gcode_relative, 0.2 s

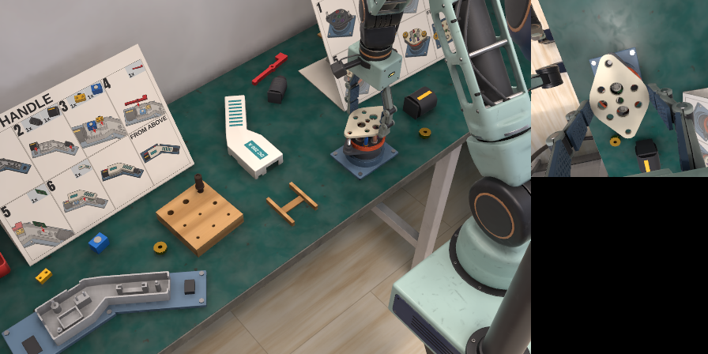R 468 -152 123, 0 0 -100, 100 2 0, 84. Base. Camera -213 609 1116, 53 -37 -76, -62 -79 -4

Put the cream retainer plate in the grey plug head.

G91 G1 X0.0 Y-0.3 Z-4.6 A0.0 B0.0 C0.0 S77.0
